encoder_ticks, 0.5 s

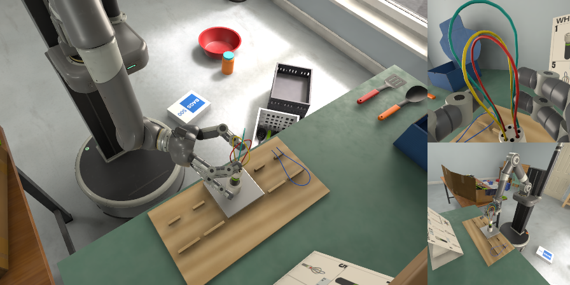R joints 9 39 2 128 -17 -95 144, 673 122 212, 79 61 -2, 58 -75 -31, 34, tips 0 -30 175, 30 27 178, 0 28 178, -30 98 175. Torso joints 733. Base. Camera 930 -173 841, -43 36 -83, 62 78 2
2153,2497,2076,3510,1849,966,3688,34,0,-30,175,30,27,178,0,28,178,-30,98,175,733,0,0,2048

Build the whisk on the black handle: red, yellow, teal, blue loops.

2154,2509,2079,3507,1853,960,3682,20,0,-23,173,30,22,176,0,23,176,-30,98,176,733,0,0,2048
